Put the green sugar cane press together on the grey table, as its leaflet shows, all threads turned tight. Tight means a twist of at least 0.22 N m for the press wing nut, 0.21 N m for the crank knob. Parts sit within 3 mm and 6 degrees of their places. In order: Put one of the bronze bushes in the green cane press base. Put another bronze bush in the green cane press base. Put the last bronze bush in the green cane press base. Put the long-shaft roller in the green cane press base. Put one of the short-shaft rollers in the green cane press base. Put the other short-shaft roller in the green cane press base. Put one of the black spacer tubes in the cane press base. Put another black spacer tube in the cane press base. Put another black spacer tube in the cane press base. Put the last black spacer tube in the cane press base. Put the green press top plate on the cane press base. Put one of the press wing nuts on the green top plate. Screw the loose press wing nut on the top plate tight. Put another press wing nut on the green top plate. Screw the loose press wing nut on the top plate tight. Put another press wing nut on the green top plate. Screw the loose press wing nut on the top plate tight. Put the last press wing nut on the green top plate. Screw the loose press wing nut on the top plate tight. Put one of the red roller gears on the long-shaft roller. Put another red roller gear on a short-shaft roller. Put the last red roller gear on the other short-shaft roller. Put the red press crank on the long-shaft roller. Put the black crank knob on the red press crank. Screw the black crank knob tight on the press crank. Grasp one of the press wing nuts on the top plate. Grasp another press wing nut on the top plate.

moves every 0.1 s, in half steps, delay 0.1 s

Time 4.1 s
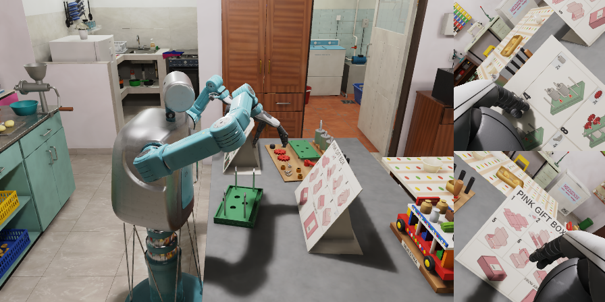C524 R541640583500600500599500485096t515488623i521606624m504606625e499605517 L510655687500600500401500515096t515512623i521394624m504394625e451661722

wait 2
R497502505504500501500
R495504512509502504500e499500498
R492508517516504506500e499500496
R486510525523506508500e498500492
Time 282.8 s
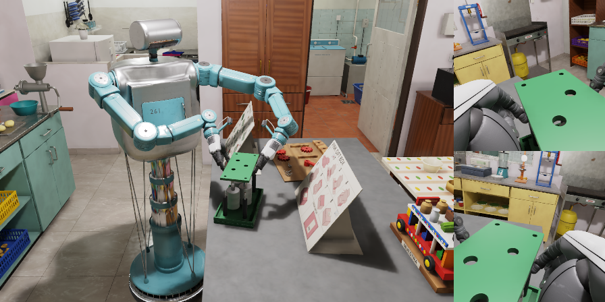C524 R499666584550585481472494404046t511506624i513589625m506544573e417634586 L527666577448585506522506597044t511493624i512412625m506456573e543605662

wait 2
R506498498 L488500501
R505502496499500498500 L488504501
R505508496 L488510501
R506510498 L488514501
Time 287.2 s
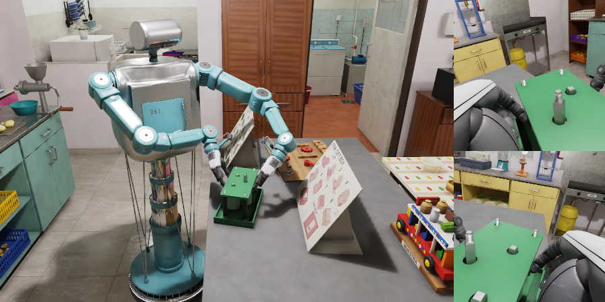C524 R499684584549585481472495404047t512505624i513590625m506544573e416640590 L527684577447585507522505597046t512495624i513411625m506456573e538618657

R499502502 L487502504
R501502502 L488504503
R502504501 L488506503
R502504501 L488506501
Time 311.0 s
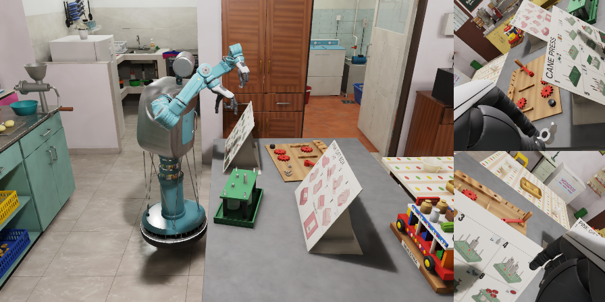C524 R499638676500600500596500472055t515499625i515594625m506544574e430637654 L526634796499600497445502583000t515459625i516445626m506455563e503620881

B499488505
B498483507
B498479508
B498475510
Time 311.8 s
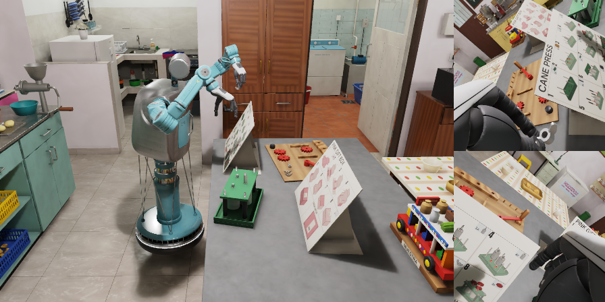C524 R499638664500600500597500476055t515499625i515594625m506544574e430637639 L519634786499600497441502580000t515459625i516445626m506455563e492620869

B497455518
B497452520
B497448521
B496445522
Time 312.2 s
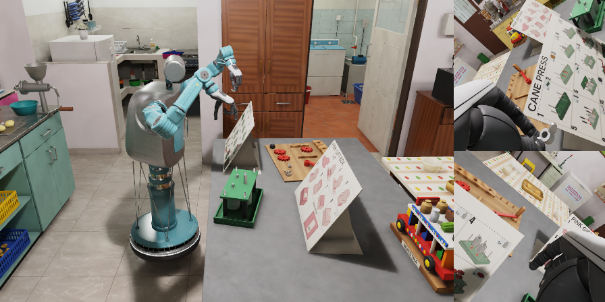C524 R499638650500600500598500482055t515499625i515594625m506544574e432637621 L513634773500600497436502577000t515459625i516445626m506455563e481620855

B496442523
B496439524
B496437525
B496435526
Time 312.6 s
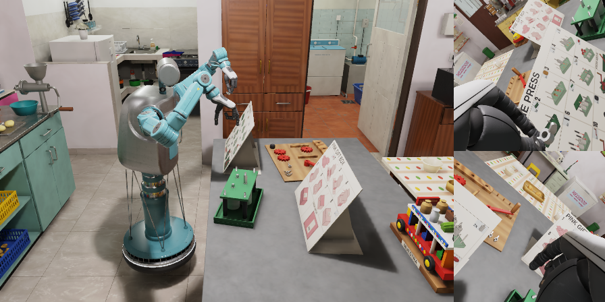C524 R500638633500600500599500489055t515499625i515594625m506544574e435637599 L505634757500600497431502572000t515459625i516445626m506455563e468620836

B496433527
B496431527
B496429527
B496428528
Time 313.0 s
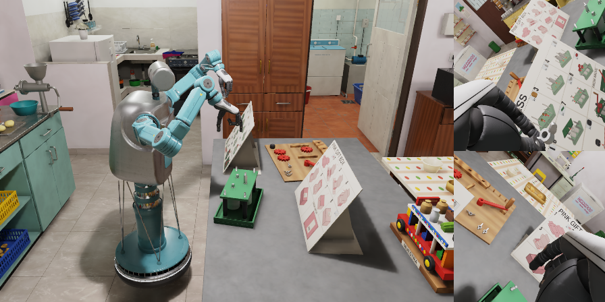C524 R503638613500600500600500497055t515499625i515594625m506544574e441637574 L498634736500600497425502566000t515459625i516445626m506455563e454620812

B496428529
B496428529
B496428529
B496428529
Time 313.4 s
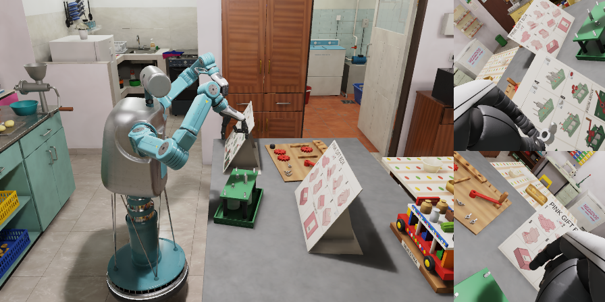C524 R508638591500600500600500506055t515499625i515594625m506544574e450637547 L492634714500600497419502559000t515459625i516445626m506455563e441620785

B496428528
B496428528
B496429528
B496431528
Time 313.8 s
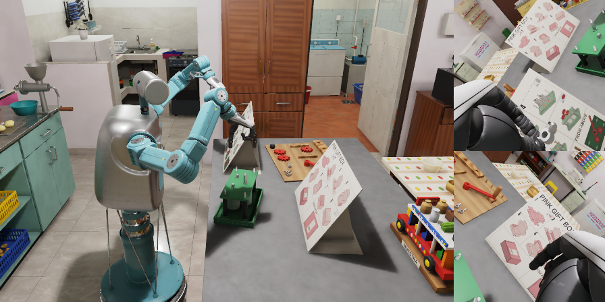C524 R515638570500600500599500515055t515499625i515594625m506544574e462637521 L488634691500600497414502552000t515459625i516445626m506455563e431620758

B496433527
Lt503489497i502512496 B496435526
B496437525
B496439524
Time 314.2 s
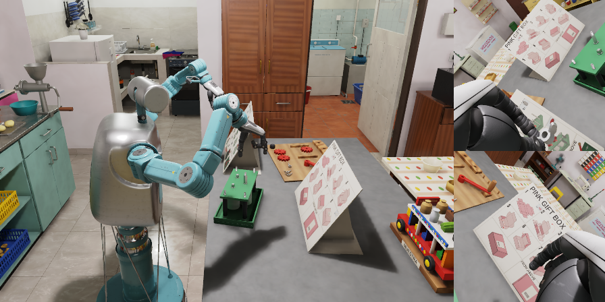C524 R524638552499600500597500523055t515499625i515594625m506544574e474637498 L486634670501600497410502544000t515459625i516445626m506455563e424620731

B496441523
B496444522
B497448521
B497451519
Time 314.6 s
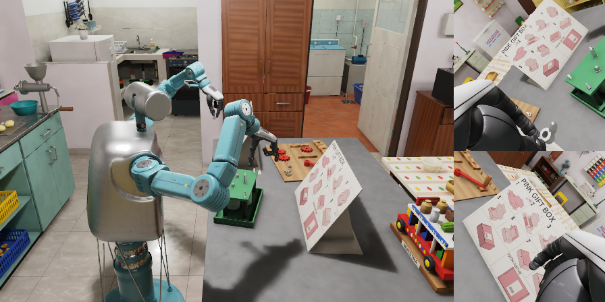C524 R532638535499600500595500531055t515499625i515594625m506544574e487637479 L486634650501600497407502538000t516459625i517446626m506455563e420620708

B497455518
B497458517
B497462515
B498466513
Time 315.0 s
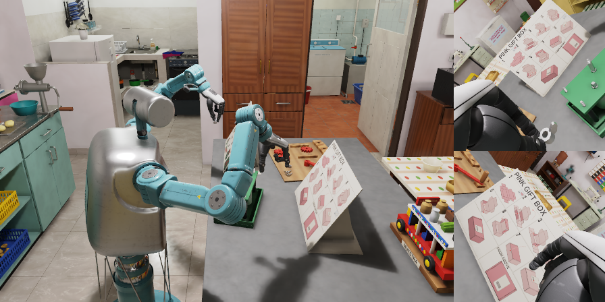C524 R540638524499600500593500536055t515499625i515594625m506544574e498637464 L487634636501600498405502532000t516459625i517446626m506455563e418620689

B498471512
B498475510
B498479508
B499483507
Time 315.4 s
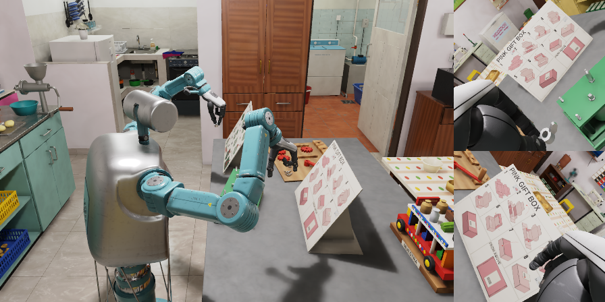C524 R545638516499600500592500539055t515499625i515594625m506544574e505637455 L489634626501600498404502529000t516459625i517446626m506455563e417620677

B499488505
B499493503
hold
hold
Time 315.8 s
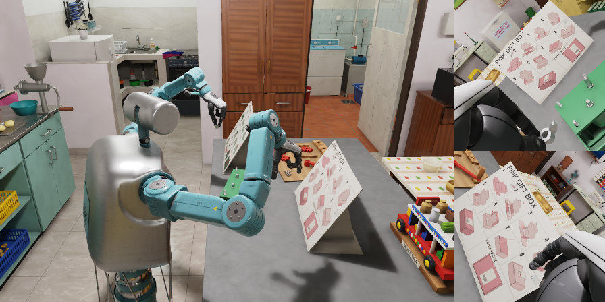C524 R547638513499600500591500541055t515499625i515594625m506544574e509637451 L489634622501600498404502527000t516459625i517446626m506455563e416620671

hold
hold
hold
L501504489500508500500
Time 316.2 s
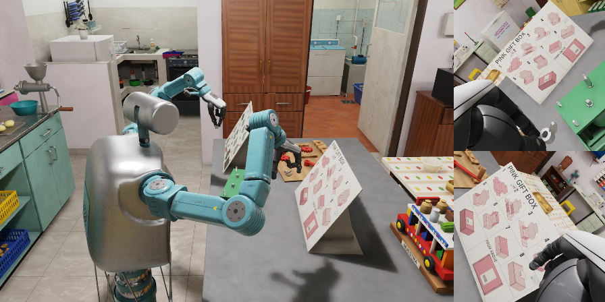C524 R547638513499600500591500541055t515499625i515594625m506544574e508637451 L489634622501600498404502527000t516459625i517446626m506455563e416620672

L504512476500518500500
L508518461500530500500
L508522448499540498500
L510528437498548499500
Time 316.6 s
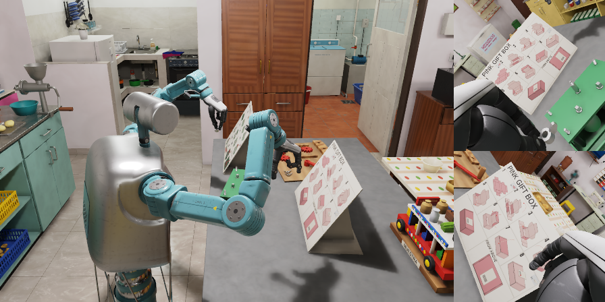C524 R547638513500600500591500541055t515499625i515594625m506544574e508637451 L490637616501600498410502543000t516459625i517446626m506455563e419622671

L509532429498552499500
L511534426498556501500
L513534426498556501500e561518475
L513534426498556499500e562520470
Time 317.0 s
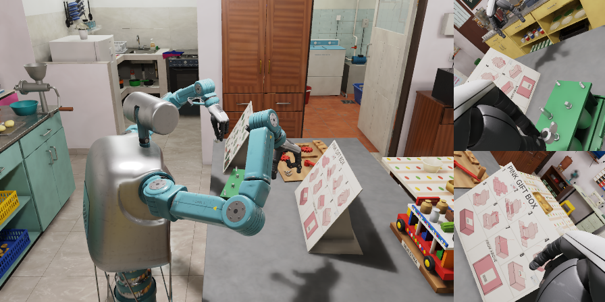C524 R547638513500600500591500541055t515499625i515594625m506544574e509637451 L492643601500600496434503575000t516459625i517446626m506455563e430626668

L511534426498556499500e563522466
L513534426498556501500
L513534426498556501500
L511534426498556499500
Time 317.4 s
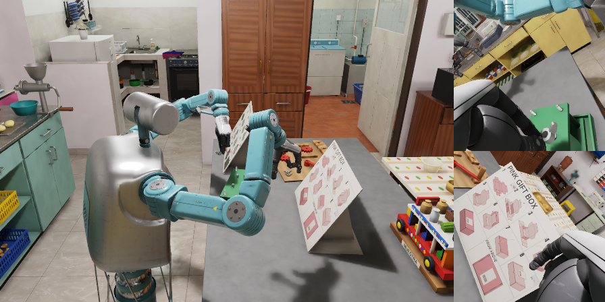C524 R547638513500600500591500541055t515499625i515594625m506544574e509638451 L495651585498600495470504595000t516459625i517446626m506455563e445630660

L511534428498556499500
L511532426498556499500
L513534426500556500500e558514416
L511534426500554500500
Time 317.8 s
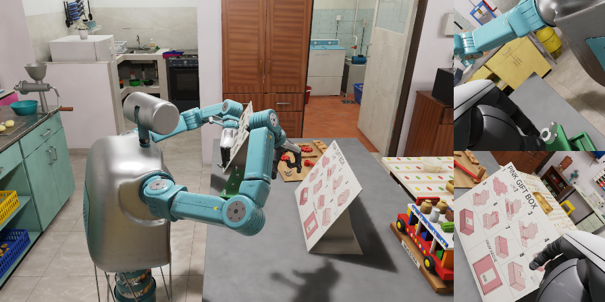C524 R547638513500600500591500541055t515499625i515594625m506544574e509638451 L497658569497600495512506599000t516459625i517446626m506455563e459637646

L510534431498552499500
L508542446498540499500t501489496e534516426
L507546465500528500500e518504452
L503540482500514500500e507500479
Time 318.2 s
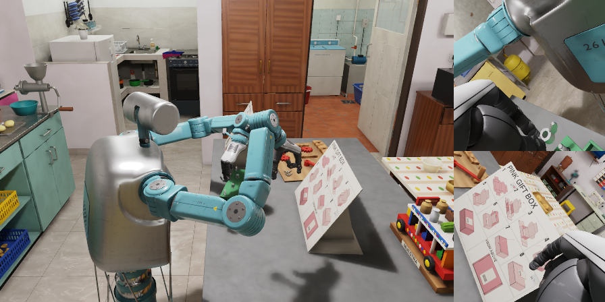C524 R547638513499600500591500541055t515499625i515594625m506544574e509638451 L499667555495600495545507589000t516459625i517446626m506455563e469640628

L500528494e501500498
L500514500e499500504
hold
hold
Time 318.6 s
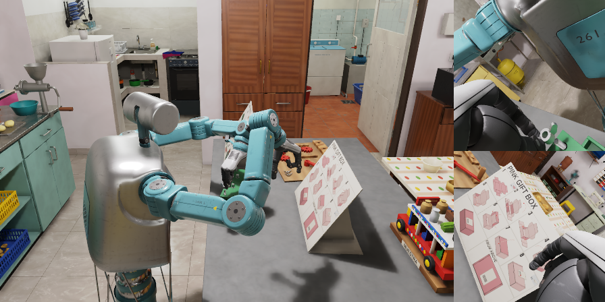C524 R547638513500600500591500541055t515499625i515594625m506544574e509637451 L500672554494600496548507587000t516459625i517446626m506455563e470640625

L500500500
L501504502502502499500
L499510502e500496500
L499512502e497494505
L499508502
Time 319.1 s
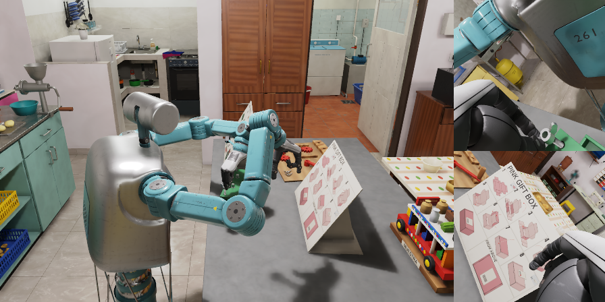C524 R547638513499600500591500541055t515499625i515594625m506544574e509638451 L499673554494600496549506587000t516459625i517446626m506455563e470640625

L500506500
L500506500
L500504500
L500504500
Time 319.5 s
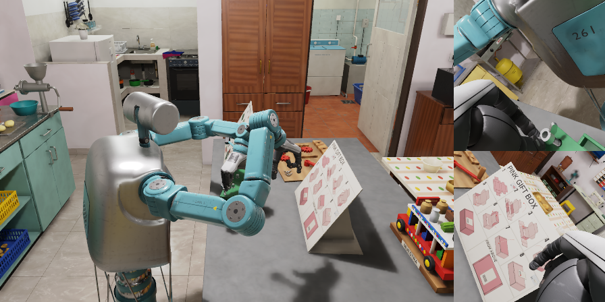C524 R547638513499600500591500541055t515499625i515594625m506544574e508637451 L499674554495600496549506587000t516459625i517446626m506455563e470640626

L500506500
L500508500
L500510500
L500510500
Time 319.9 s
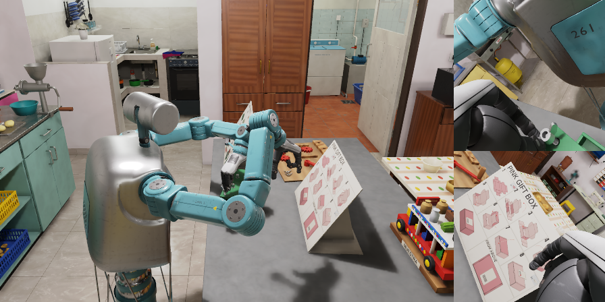C524 R547638513499600500591500541055t515499625i515594625m506544574e508637451 L499676554495600496549506587000t516459625i517446626m506455563e470641626

L500508500
L500506500
L500506500
L500506500
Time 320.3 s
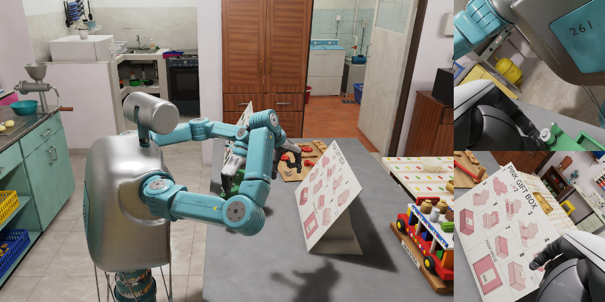C524 R547638513499600500591500541055t515499625i515594625m506544574e508637451 L499678554495600496549506587000t516459625i517446626m506455563e470642626

L500504500
L500502500
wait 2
Lt501494498i501507497
Lt500499500i500501500
Lt500501500i500499500
Lt500501500i500499500
Lt500502500i500498500
Lt500503500i500497500
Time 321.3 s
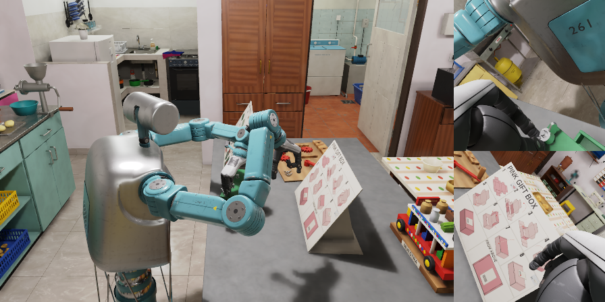C524 R547638513499600500591500541055t515499625i515594625m506544574e508637451 L499678554495600496549506587000t515461625i517444626m506455563e470642626

Lt500508499i499493499m500501503
Lt500512499i499489499m500501504
Lt500516500i499485500m500501508
Lt500514500i499488500
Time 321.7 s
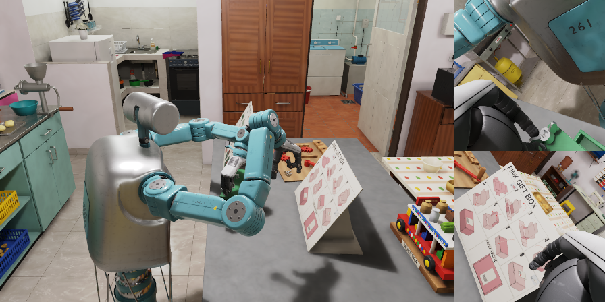C524 R547638513499600500591500541055t515499625i515594625m506544574e508637451 L499679554495600496549506587006t515467624i516438625m506456565e470642626

Lm500500504
Lt500504500m500500504
hold
Lm500500503
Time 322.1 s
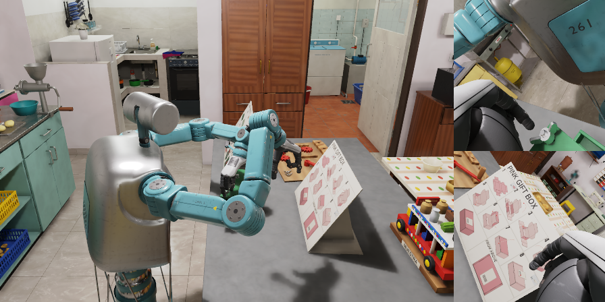C524 R547638513499600500591500541055t515499625i515594625m506544574e508637451 L499679554495600496549506587024t515481624i515426625m506456571e470642626

L498500492502500499500
L494498471503500497500e502476483
L486498456505500495500e502464477
L478500456504500493500
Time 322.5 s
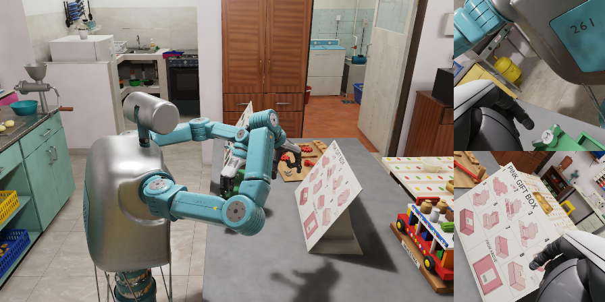C524 R547638513499600500591500541055t515499625i515594625m506544574e508637451 L499678552495600498549504587025t515481625i515426625m506456574e470640625

L471502469505500495500
L462502483
L461500500t501496499
L464500520t502495499
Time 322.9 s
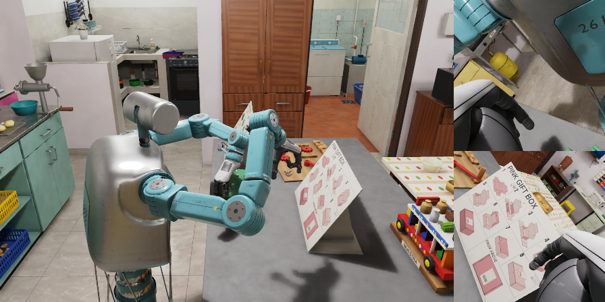C524 R547638513499600500591500541055t515499625i515594625m506544574e508637451 L493679545499600501549499587028t513484625i515426625m506456574e470636623

L476500534t503495499
L492500539t504497500e487500537
L511500540t504500501e489498528
L527502532t504502501
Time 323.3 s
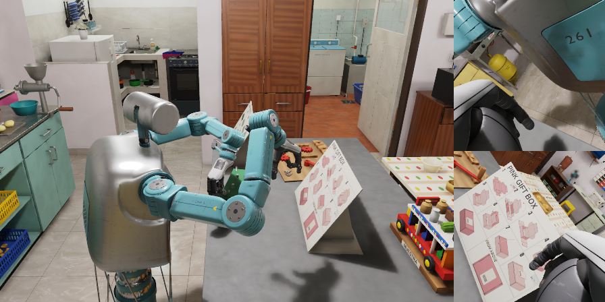C524 R547638513500600500591500541055t515499625i515594625m506544574e508637451 L488678550499600501549500587021t513477623i515426625m506456574e468636630

L538502518t503505501
L543502497t501506501
L538502479t499506501
L522502467t496505500
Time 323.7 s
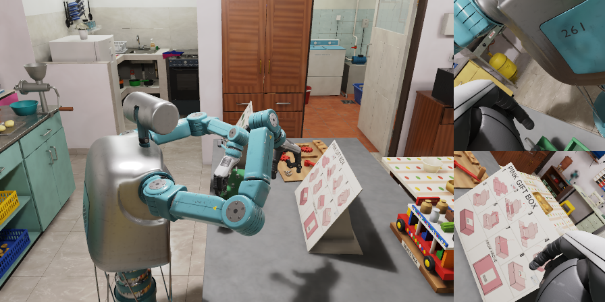C524 R547638513500600500591500541055t515499625i515594625m506544574e508637451 L495679554499600501549500587022t520478624i515426625m506456574e468637629

L505500459499500498500t495503500
L487500460t494501500
L473500470t495498500e500490494
L461500486t496495499e495488512
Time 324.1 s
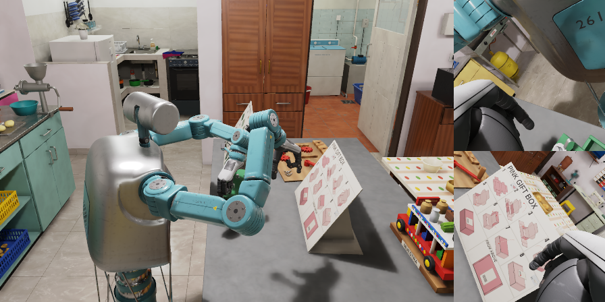C524 R547638513499600500591500541055t515499625i515594625m506544574e508637451 L497679547499600501549500587030t517486625i515426625m506456574e470638622

L457500503t499493499
L465500522t501493499
L479500535t504494500
L495500541t506496500
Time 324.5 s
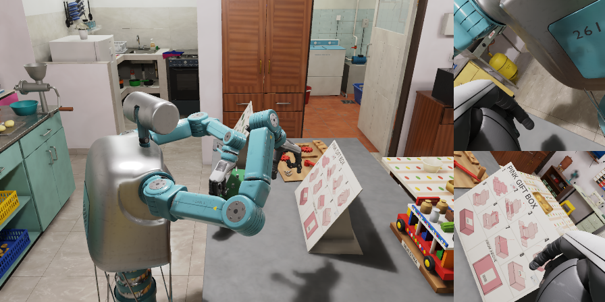C524 R547638513499600500591500541055t515499625i515594625m506544574e508637451 L489679547500600501549499587026t509482624i515426625m506456574e469636627

L513502540t507498501
L531502531t507502501
L540502516t504504501e504500491
L540502495t502506501
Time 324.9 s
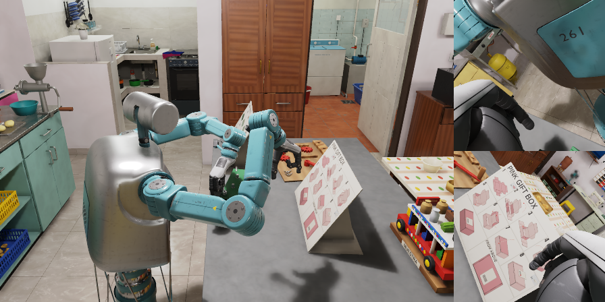C524 R547638513500600500591500541055t515499625i515594625m506544574e508637451 L491679554500600500549500587018t516474624i515426625m506456574e467638632

L535502478t499506501
L521502465t497506500
L503500460t495504500
L483500461t494501500
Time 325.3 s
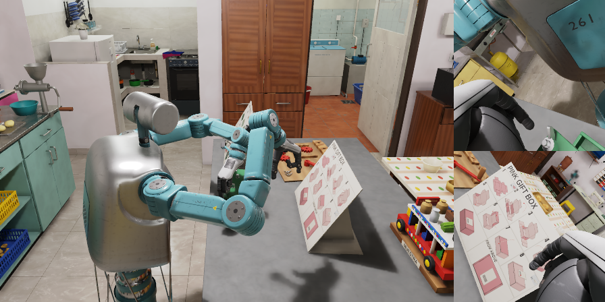C524 R547638513500600500591500541055t515499625i515594625m506544574e508637451 L498679551499600501549500587026t520482625i515426625m506456574e470638625

L469500471t494498500
L459500488t496495499e495490514
L460498507t498493499
L467498524t502492499
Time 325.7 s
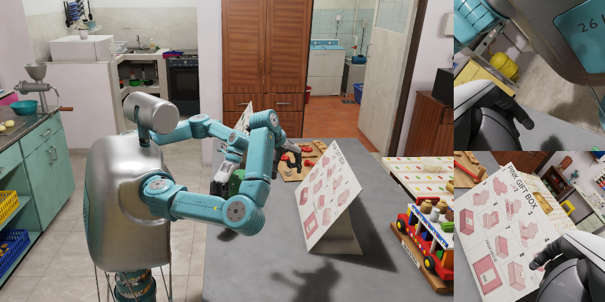C524 R547638513499600500591500541055t515499625i515594625m506544574e508637451 L493679545500600501549499587031t512487625i515426625m506456574e470637624

L479500537t505494500
L497502542t507496500
L515502539t507499501
L531502529t507503501
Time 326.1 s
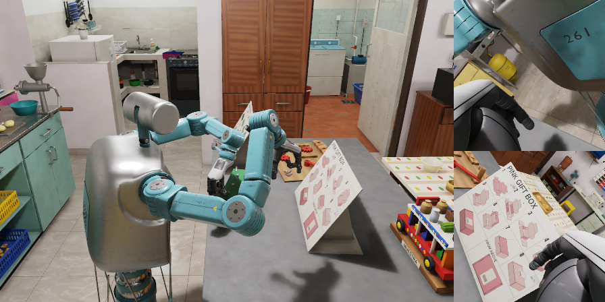C524 R547638513500600500591500541055t515499625i515594625m506544574e508637451 L488679551500600500549500587020t511476623i515426625m506456574e467637631

L539502514t505505501e505500488
L542502493t502507501
L532502474t499507501
L517502462t497506501
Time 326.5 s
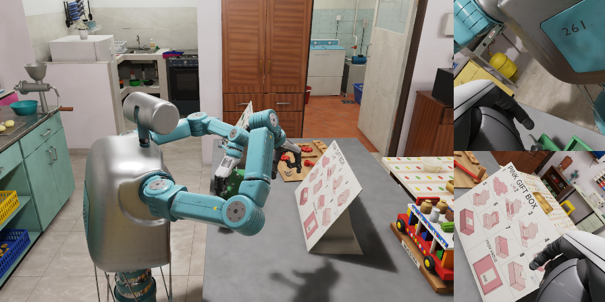C524 R547638513500600500591500541055t515499625i515594625m506544574e509638451 L495679554499600500549500587021t520477624i515426625m506456574e468637629

L499502459t495503500
L482500464t494500500
L468500474t494497499
L460500490t496494499e494490516
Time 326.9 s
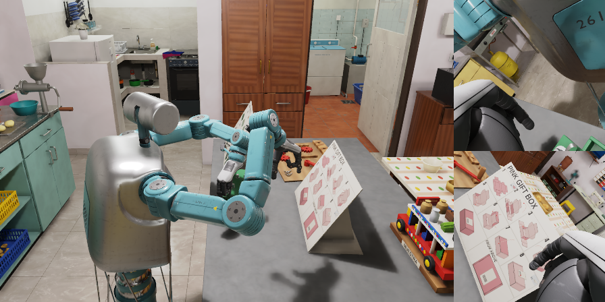C524 R547638513499600500591500541055t515499625i515594625m506544574e509638451 L496679546499600501549499587031t517487625i515426625m506456574e470638622

L460500511t499493499
L468500527t502493500
L482500538t505494500
L499500542t507496500
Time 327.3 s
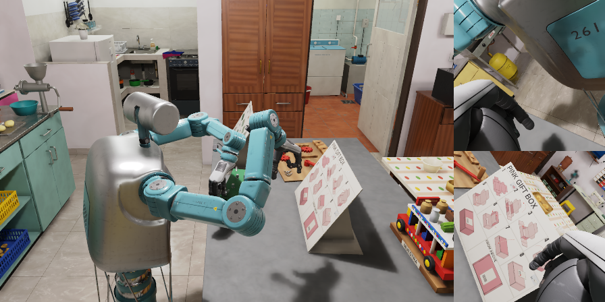C524 R547638513499600500591500541055t515499625i515594625m506544574e509638451 L489679547500600500549500587025t509481624i515426625m506456574e469636628

L519502538t507499501
L534502526t506503501
L542502509t504506501e506500484
L539502489t501507501
